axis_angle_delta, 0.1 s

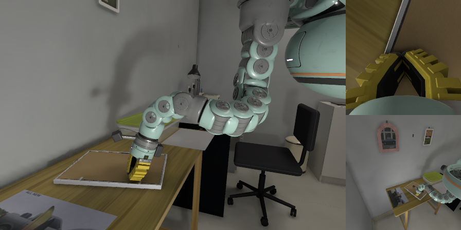R 564 197 32, 31 13 -94, 71 -69 14, 0. Camera 284 684 327, 31 -93 -20, -95 -32 3

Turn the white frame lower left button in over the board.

position: -0.6 -0.5 -0.3; rotation: 0.20 0.10 -0.98 9.9
